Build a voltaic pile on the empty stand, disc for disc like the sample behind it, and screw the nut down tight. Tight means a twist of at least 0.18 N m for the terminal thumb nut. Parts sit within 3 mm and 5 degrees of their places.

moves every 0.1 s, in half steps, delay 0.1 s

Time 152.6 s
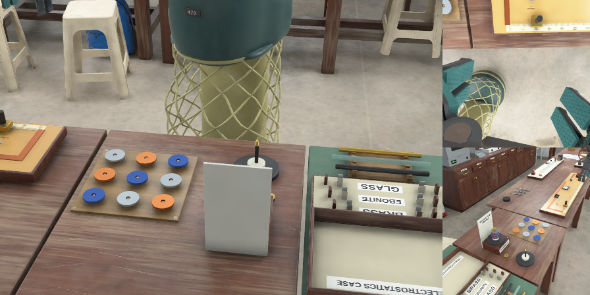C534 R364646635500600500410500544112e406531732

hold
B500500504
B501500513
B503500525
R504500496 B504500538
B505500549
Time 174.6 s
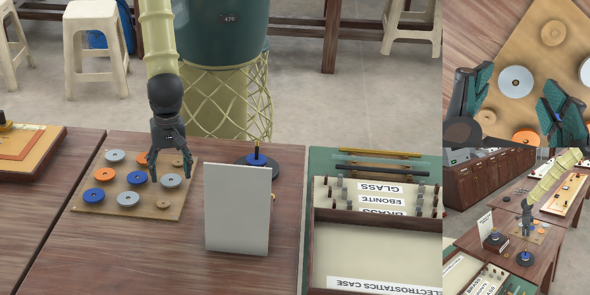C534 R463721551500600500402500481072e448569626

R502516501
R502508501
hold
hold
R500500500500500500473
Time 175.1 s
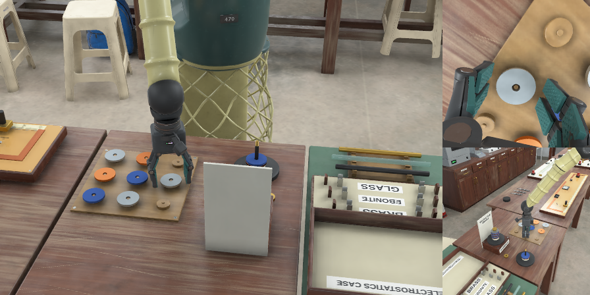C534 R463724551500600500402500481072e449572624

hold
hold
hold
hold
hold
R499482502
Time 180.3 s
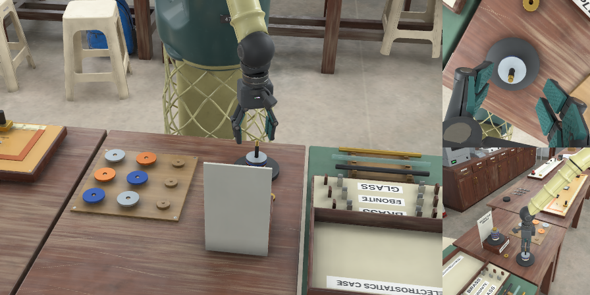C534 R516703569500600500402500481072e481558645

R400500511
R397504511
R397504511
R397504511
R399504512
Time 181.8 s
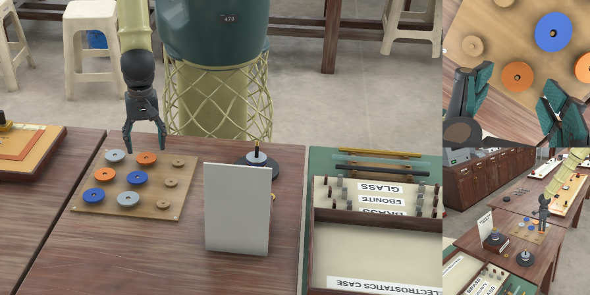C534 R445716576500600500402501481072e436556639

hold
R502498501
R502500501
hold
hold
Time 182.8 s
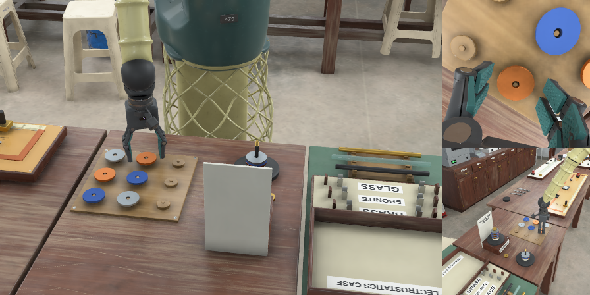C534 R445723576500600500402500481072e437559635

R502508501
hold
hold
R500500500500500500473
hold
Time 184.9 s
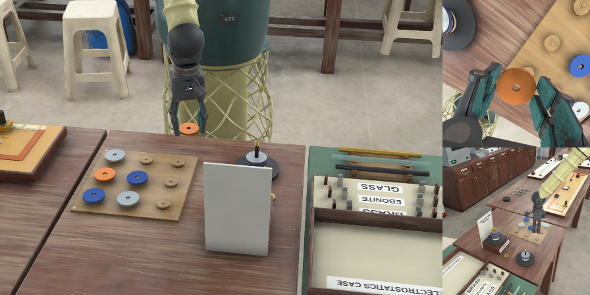C534 R477699573499600500402500481053e454549647

R603498489
R602498490
R602500490
R598500490
R584504493
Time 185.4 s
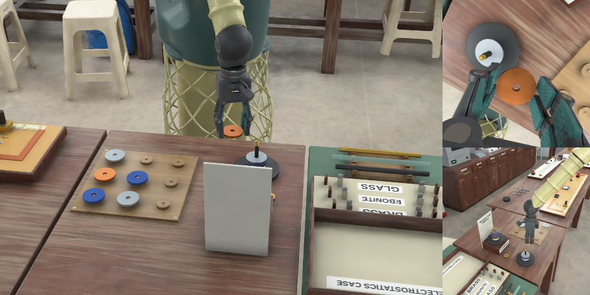C534 R506699570500600500402500481053e473554647

R565508495
R541510496
R519510496
R506508499
hold
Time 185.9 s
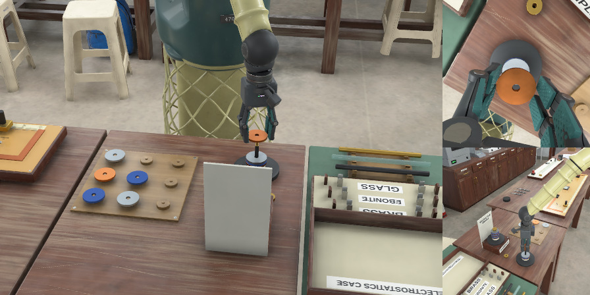C534 R518702568500600500402500481053e482559645

hold
hold
R502504501
R502512501
R500518500
R500524500
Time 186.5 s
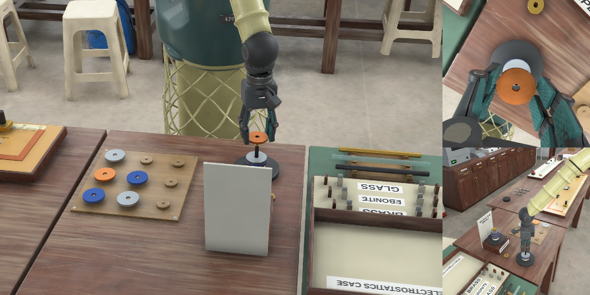C534 R519703569500600500402500481053e483560645

R500536500
R500546500
R500546500
R500536500
R501520503
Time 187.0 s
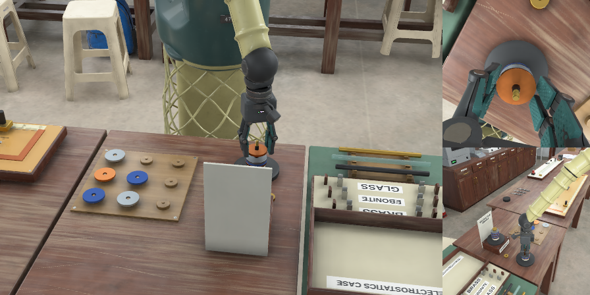C534 R519714568500600500402500481053e485565640

R501508503500500500519
R500502500
hold
hold
hold
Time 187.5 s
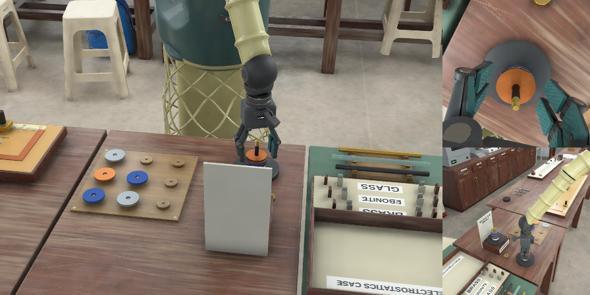C534 R519717568500600500402500481072e485567638

hold
R502484501
R500466500
R499446502
R494434501
R476442496
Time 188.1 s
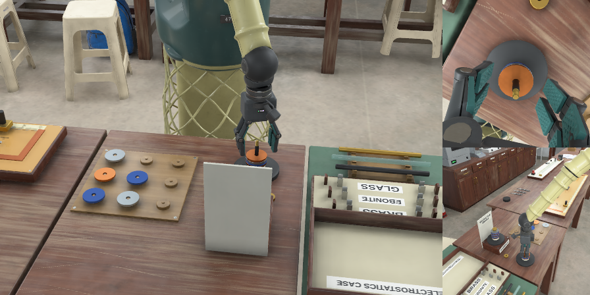C534 R519710568500600500402500481072e484563641

R452462493
R423482486
R404498482
R396504480
R395504481
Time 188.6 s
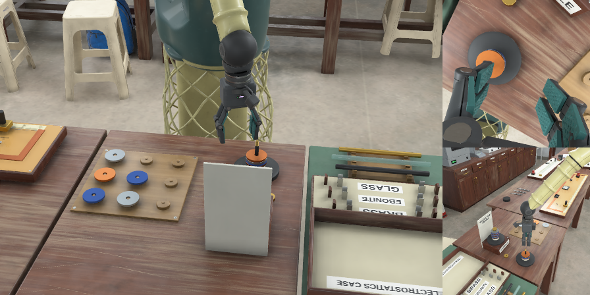C534 R503701566500600500402500481072e472557643

R395504481
R397504482
R395504481
R397506482499500502500
R399508482
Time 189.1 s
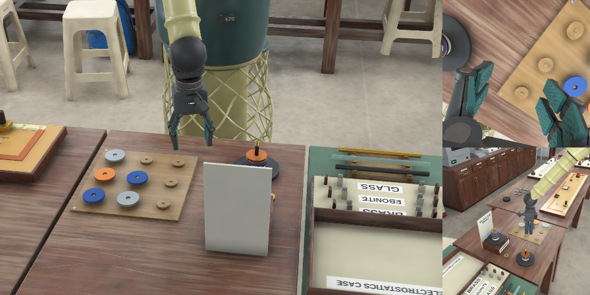C534 R474702560501600500402501481072e453556639

R399514482
R401526483
R412540485
R436548489
R461550491
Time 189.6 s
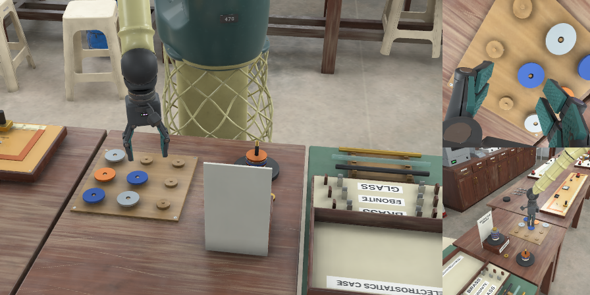C534 R447709556500600500402500481072e436560634

R482540495
R496526499
R501512503
hold
hold
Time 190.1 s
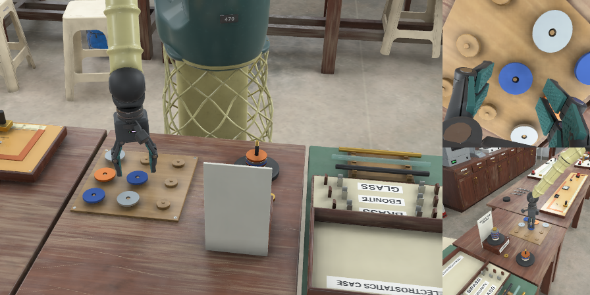C534 R441718554500600500402500481072e433566629

R501510498
R501522498
R501526498
R502524501
R502516501
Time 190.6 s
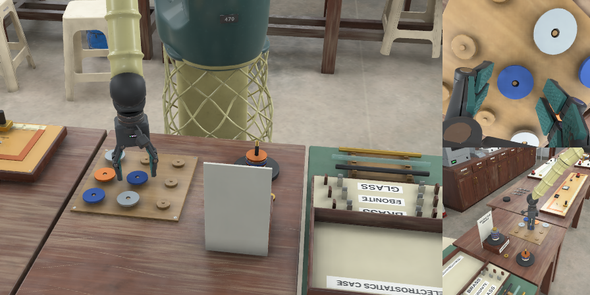C534 R441722554500600500402500481072e434568627

R500508500
R500502500
hold
R502500501500500500473
hold
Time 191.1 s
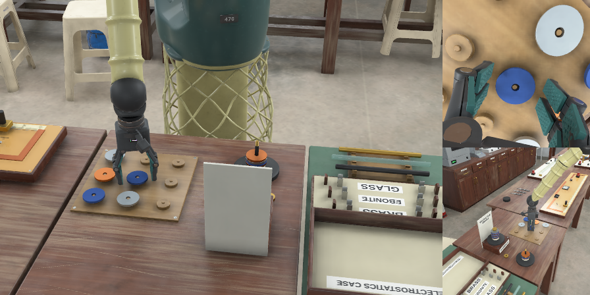C534 R441724554500600500402500481072e434570626

hold
hold
hold
hold
R500482500500500500490
R502462501
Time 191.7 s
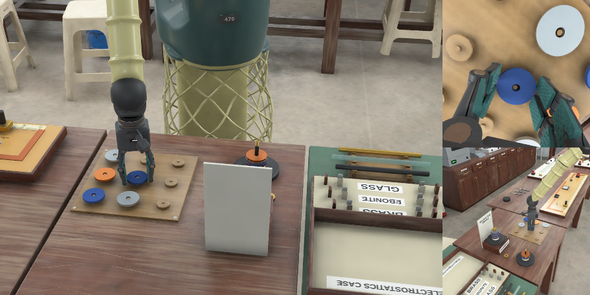C534 R441724554500600500402500481052e434570626

R508434503
R520414506
R545410508
R569424512
R588450515
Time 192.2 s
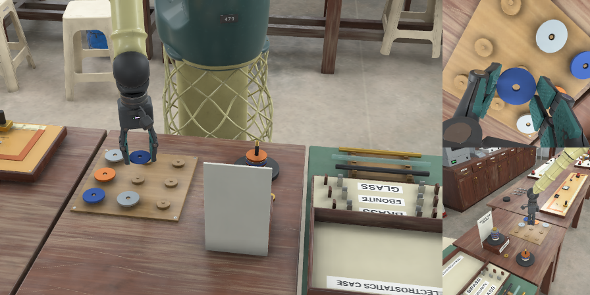C534 R446707555500600499402500481052e436559635

R601472518
R605488519
R607496520
R604500520
R604502520
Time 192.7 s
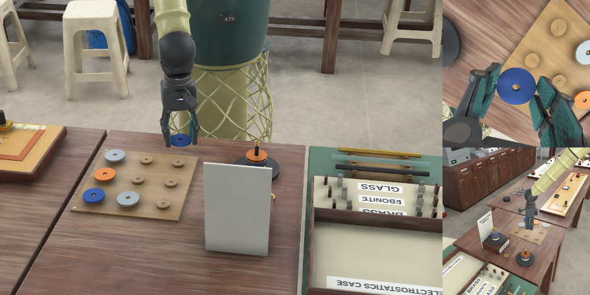C534 R473699560499600500402499481052e454554641

R607500520
R607500520
R605500519
R601500518
R587504517
